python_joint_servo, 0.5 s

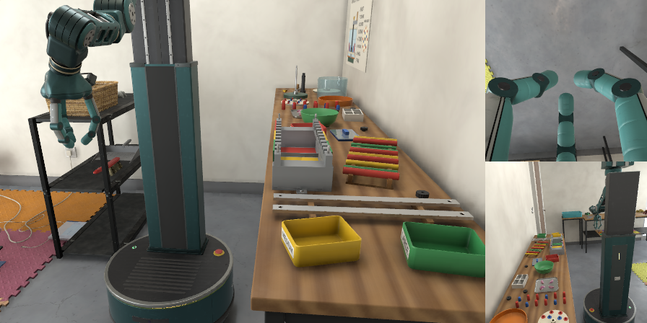R joints -7 39 50 -32 -115 -55, 538 4 135, 0 0 -100, 57 82 0, 22, tips 0 -19 153, 16 9 152, -16 9 152. Torso joints 811. Base. Camera 1272 473 355, -94 -12 -33, -12 99 -1
arm.servo_j([-0.124, 0.681, 0.881, -0.552, -2.009, -0.960])
arm.gripper.move(0.022)
arm.move_thumb(0.000, -0.019, 0.153)
arm.move_index(0.016, 0.009, 0.152)
arm.move_middle(-0.016, 0.009, 0.152)
torso.move(0.811)
base.move(0.000, 0.000, 0.000)

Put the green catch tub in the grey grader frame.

arm.servo_j([-0.127, 0.681, 0.883, -0.553, -2.012, -0.958])
arm.move_index(0.017, 0.010, 0.152)
arm.move_middle(-0.017, 0.010, 0.152)
base.move(0.140, 0.015, 0.220)
